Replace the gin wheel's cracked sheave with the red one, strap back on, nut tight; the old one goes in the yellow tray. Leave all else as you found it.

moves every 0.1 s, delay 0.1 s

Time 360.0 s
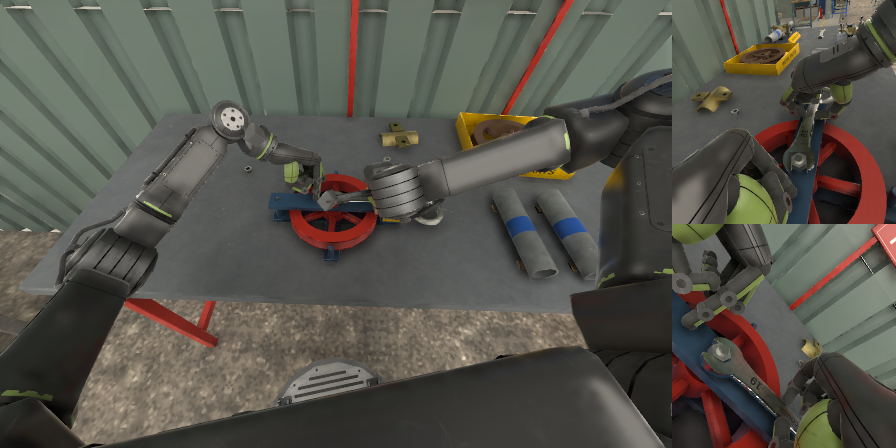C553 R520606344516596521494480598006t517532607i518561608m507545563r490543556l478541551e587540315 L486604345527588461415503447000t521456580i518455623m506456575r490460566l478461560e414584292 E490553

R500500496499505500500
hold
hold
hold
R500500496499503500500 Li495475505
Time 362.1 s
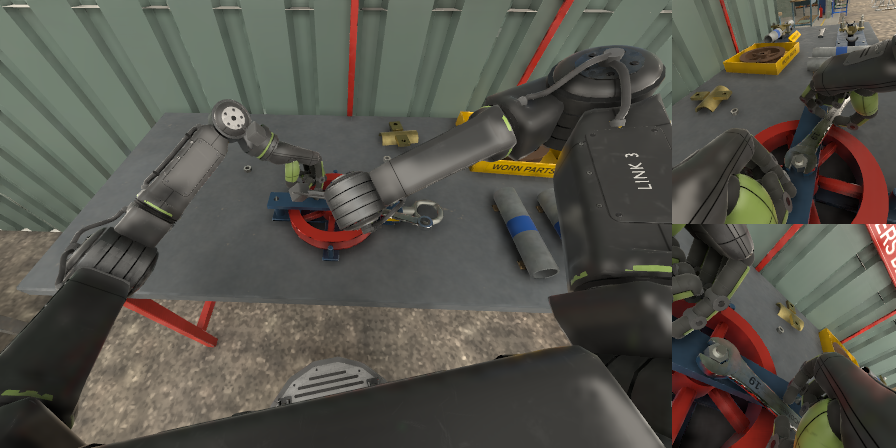C553 R518606335522597513532480593005t517534607i518563608m507545563r490543556l478541551e567536321 L486604345527588461416502447000t521456580i518456622m506456575r490460566l478461560e414584292 E490553

R495499491499509500500e483496502 Li498491504
R494499490499509500500e483496502 L495520496i498493503
R494499490500509500500e482496501
R494499490500509500500e484496501 Li498494503
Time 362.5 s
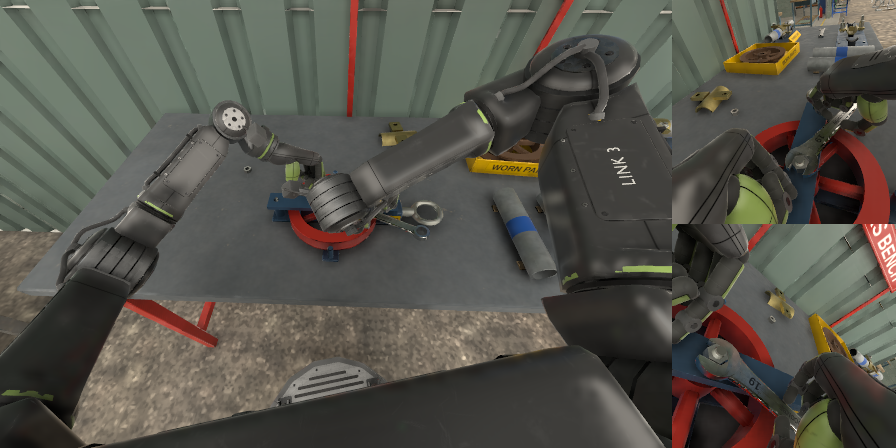C553 R516606333524597509544481588005t517534607i518563608m507545563r490543556l478541551e561535321 L487605345527588461416502446000t521456580i518458621m506456575r490460566l478461560e414584291 E490553

R495499492499506500500e491499501
Re495499500 Li498494503
Li499496502
L493520495i499496502
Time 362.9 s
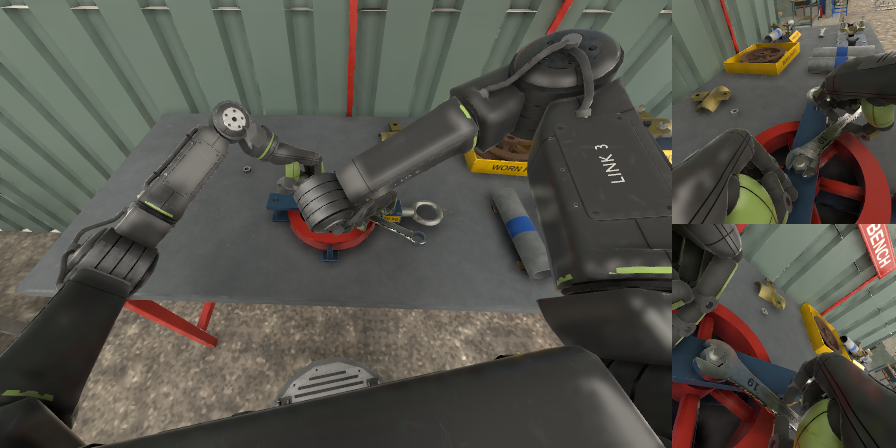C553 R515606331524597508551480584005t517533607i518562607m507545563r490543556l478541551e558534321 L486605345527588461416502446000t521456580i519459621m506456575r490460566l478461560e414584291 E490553

R496500495499500500500 Li499496502
R494500493499503500500
R493500491499507499500e489497501 L493520495i499496502
R492500491499508499500e485494500
